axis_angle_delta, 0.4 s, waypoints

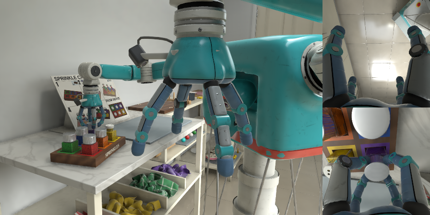R 522 -350 84, 0 0 -100, 19 -98 0, 34, tips 0 -23 122, 24 0 122, 0 24 122, -23 0 122. L 393 371 236, 0 0 -100, 0 -100 0, 126, tips 0 73 123, 73 0 123, 0 -73 123, -73 0 123. Base. Camera 515 646 335, -27 -95 -18, -96 27 1

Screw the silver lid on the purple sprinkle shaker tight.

right position: 0.0 -0.1 -0.1; rotation: -0.04 0.04 -1.00 6.9; gripper: 2.0; thumb: 0.0 2.1 -1.1; index: -3.4 0.0 -2.1; middle: 0.0 -3.4 -2.1; ring: 3.3 0.0 -2.0
left position: 0.0 0.0 0.1
base: 0.0 0.0 -0.1
